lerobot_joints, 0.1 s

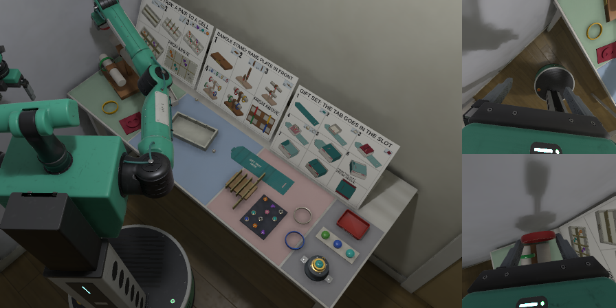R joints 84 -5 -52 40 -127 75 -4, 859 67 255, 45 31 -84, 63 -77 6, 69. L joints -17 129 29 127 125 -74 48, 419 300 297, 0 0 -100, 0 -100 0, 110. Torso joints 597. Base. Camera -542 -501 1456, 53 2 -85, 2 -100 -1
{"right_j1.pos": 84.0, "right_j2.pos": -5.1, "right_j3.pos": -51.9, "right_j4.pos": 39.7, "right_j5.pos": -126.5, "right_j6.pos": 75.0, "right_j7.pos": -3.6, "right_grip.pos": 63, "left_j1.pos": -16.7, "left_j2.pos": 129.3, "left_j3.pos": 29.0, "left_j4.pos": 127.1, "left_j5.pos": 124.8, "left_j6.pos": -73.6, "left_j7.pos": 47.9, "left_grip.pos": 100, "t1.pos": 596.8, "forward.pos": 0.0, "left.pos": 0.0, "turn_left.pos": 0.0}

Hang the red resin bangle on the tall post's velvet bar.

{"right_j1.pos": 84.3, "right_j2.pos": -6.0, "right_j3.pos": -51.0, "right_j4.pos": 36.3, "right_j5.pos": -126.2, "right_j6.pos": 72.9, "right_j7.pos": -2.4, "right_grip.pos": 54, "left_j1.pos": -16.7, "left_j2.pos": 129.3, "left_j3.pos": 29.0, "left_j4.pos": 127.1, "left_j5.pos": 124.8, "left_j6.pos": -73.6, "left_j7.pos": 47.9, "left_grip.pos": 100, "t1.pos": 596.8, "forward.pos": 0.0, "left.pos": 0.0, "turn_left.pos": 0.0}
